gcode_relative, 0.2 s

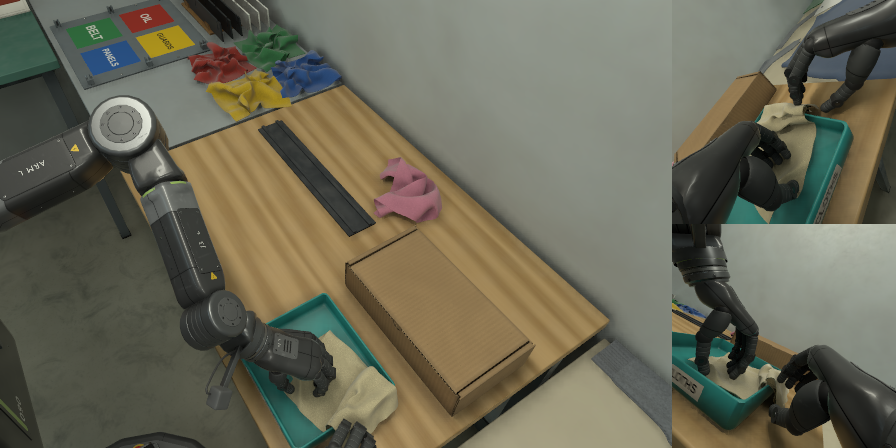R 429 -251 38, 55 48 -69, 70 18 69, 30, tips 15 24 124, 21 69 125, 4 69 125, -13 69 122, -27 72 109. L 428 -141 20, 6 -4 -100, -82 56 -7, 30, tips 15 -25 124, 21 -69 126, 4 -69 126, -13 -70 122, -27 -71 109. Base. Camera 282 -465 841, 36 55 -76, 84 -54 0

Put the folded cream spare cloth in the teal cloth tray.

T1 G91 G1 X0.0 Y0.0 Z0.0 A0.0 B0.0 C0.0 S30.0
T2 G91 G1 X0.5 Y-0.5 Z0.6 A0.0 B0.0 C0.0 S26.0
T2 M100 (thumb) -0.1 -4.1 -1.3
T2 M100 (index) 0.0 3.1 -1.0
T2 M100 (middle) 0.0 1.1 0.0
T2 M100 (ring) 0.0 5.1 0.0
T2 M100 (little) 0.2 4.8 0.0
